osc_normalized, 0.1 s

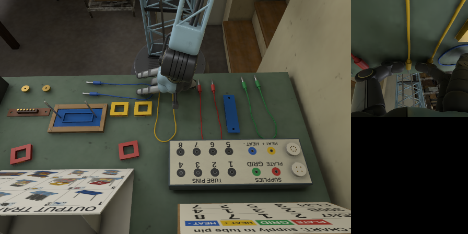R 632 111 5, -41 -14 -90, 11 -99 10, 25, tips 0 -24 155, 30 123 158, 0 24 159, -30 125 157. Camera 1130 192 678, -48 -7 -88, -11 99 -2

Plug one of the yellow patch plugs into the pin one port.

[0.000, 0.000, 0.016, 0.000, 0.000, 0.000, 0.70, 0.000, 0.021, -0.006, 0.000, 0.000, 0.000, 0.000, -0.016, 0.000, 0.000, 0.000, 0.000]
